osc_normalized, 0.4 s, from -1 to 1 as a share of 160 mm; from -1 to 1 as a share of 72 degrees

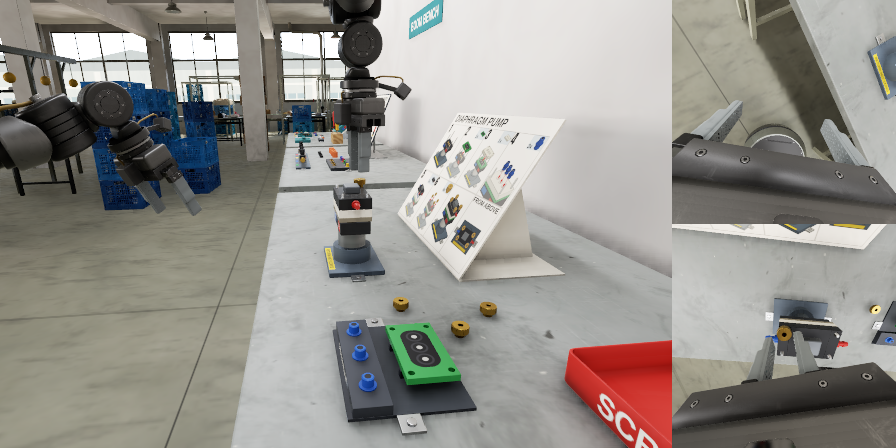R 646 -120 182, -1 0 -100, -53 -85 0, 27. L 426 158 111, 40 -12 -91, -3 -99 11, 110. Base. Camera -7 -512 298, 79 54 -29, 56 -83 -2

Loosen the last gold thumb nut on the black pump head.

[0.000, -0.003, -0.145, 0.000, 0.004, 0.003, 1.00, 0.000, 0.000, 0.000, 0.000, 0.000, 0.000, -1.00, 0.000, 0.000, 0.000]
